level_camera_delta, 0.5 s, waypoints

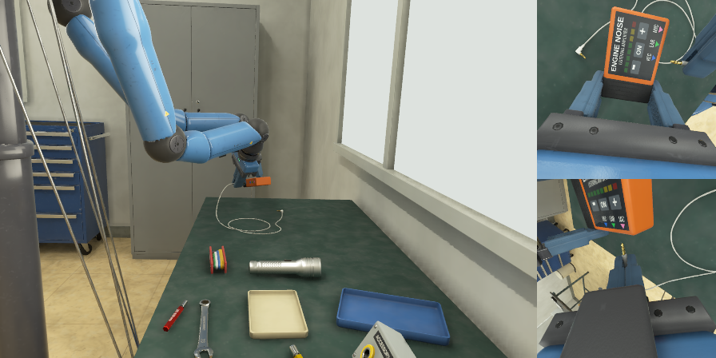R -94 277 1277, -27 82 51, 42 58 -70, 5. L -50 289 1358, 23 88 -42, -85 -2 -52, 59. Base. Camera 400, 1 20 98, 100 -3 0

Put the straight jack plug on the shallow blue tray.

R578483342483535501496 L500500500500500500490 B500500500
